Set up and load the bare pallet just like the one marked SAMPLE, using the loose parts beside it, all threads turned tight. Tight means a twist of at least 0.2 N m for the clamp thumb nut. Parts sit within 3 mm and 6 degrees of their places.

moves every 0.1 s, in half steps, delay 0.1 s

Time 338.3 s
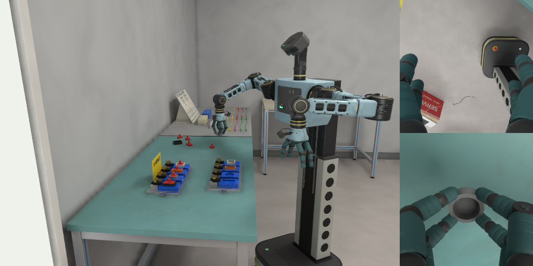C515 R529630752499600501561501421018t520484629i519518630m481519630r481481630e593549786 L593605543500600500462500593112t519566631i519434631m481434631r481566631e669556544

R539500343498428500500i501476489m501474488r501526488
R539500343498428500500i501476489m501474488r501526488
R539500343498430500500i501476489m501474488r501526488
R539498343498430500500i501476489m501474488r501526488
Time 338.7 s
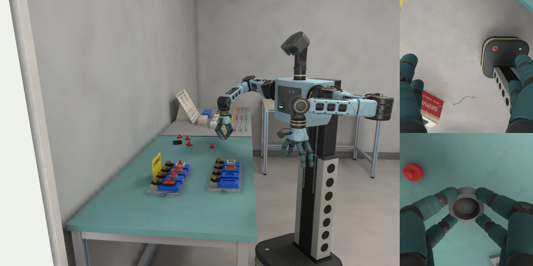C515 R536630724499600501590501456019t520483630i519518630m481519630r481481630e577555782 L593605543500600500462500593112t519566631i519434631m481434631r481566631e669555544

R539498343498430500500i501476489m501474488r501526488
R537498342498430500500i502476489m501474488r501526488
R537498344500430500500i502476489m502474488r502526488e380560392
R539498344500430500500i502476489m502474488r502526488e386552377
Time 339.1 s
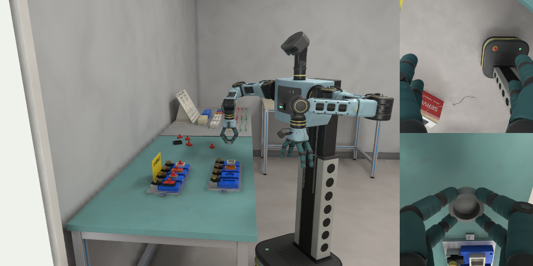C515 R542630698499600500600501493018t520483630i519518630m481519630r481481630e558565769 L593605543500600500462500593112t519566631i519434631m481434631r481566631e669555544

R539498346500430500500i502476489m502474488r502526488e397544363
R536498358498436500500i502476489m502474488r502526488
R533498376498444500500i502476489m502474488r502526488
R526498405498456500500i502476489m502474488r502526488
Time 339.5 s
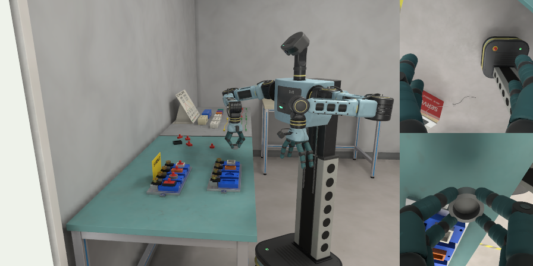C515 R547630674500600501595500530018t520483630i519518630m481519630r481481630e543572748 L593605543500600500462500593112t519566631i519434631m481434631r481566631e669556544

R518500436498470500500i502476488m502474487r502526487
R510500465498482500500i502476488m502474487r502526487
Ri502476488m502474487r502526487
R503498496i502476489m502475488r502526487
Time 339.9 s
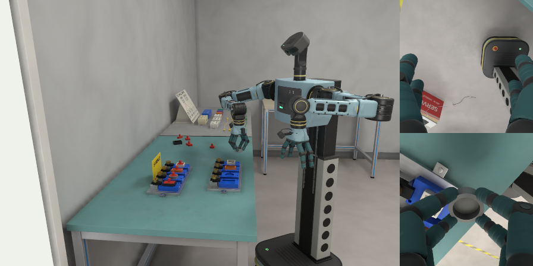C515 R550630663500600501589500546019t520483630i519518630m481518630r481481630e540573739 L593605543500600500463500593112t519566631i519434631m481434631r481566631e669556544

Ri502476489m502475488r502526487
Ri502476489m502475488r502526487
Ri502476489m502475488r502526487
Ri502476489m502475488r502526487
Ri502476489m502475488r502526487
R501500504i502476489m502475488r502526487
R499500506i502476489m502475488r502526487
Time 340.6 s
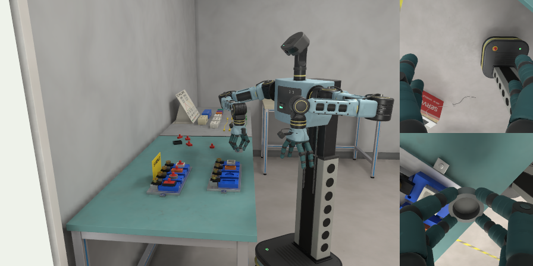C515 R550630663500600500589500546019t520483630i519518630m481518630r481481630e540573739 L593605543500600500462500593112t519566631i519434631m481434631r481566631e669556544

Ri502476489m502475488r502526487
Ri502476489m502475488r502526487
Rt498513495i503476489m503475488r502526487
Ri503476489m503475488r503526487
Ri503476489m503475488r503526487
Ri503476489m503475488r503526487
